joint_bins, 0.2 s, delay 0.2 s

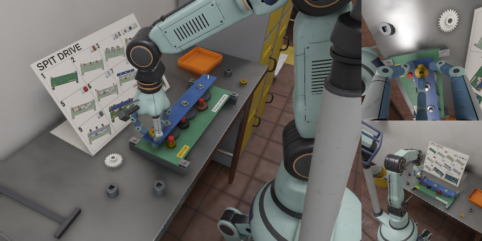R joints -16 -2 116 -4 56 59, 345 98 959, -1 0 -100, 75 -66 -1, 37, tips 0 -26 146, 23 13 146, -23 13 147. Torso joints 164. Base. Camera 9 547 1499, 36 -65 -67, -87 -50 1

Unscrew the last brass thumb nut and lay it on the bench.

128 128 128 128 128 219 66 128 128 128 128 128 128 128 128 128 128 128 128 128
